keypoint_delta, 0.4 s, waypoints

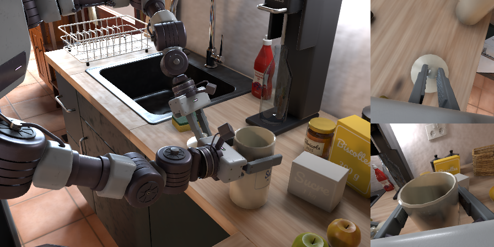R 169 470 689, 85 13 50, 51 0 -86, 89. L 56 571 881, 38 84 -38, -70 0 -71, 21. Camera 602, 0 51 86, 100 0 0

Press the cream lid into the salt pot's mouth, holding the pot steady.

R500500500505500492495500509 L500492501514500516485500486
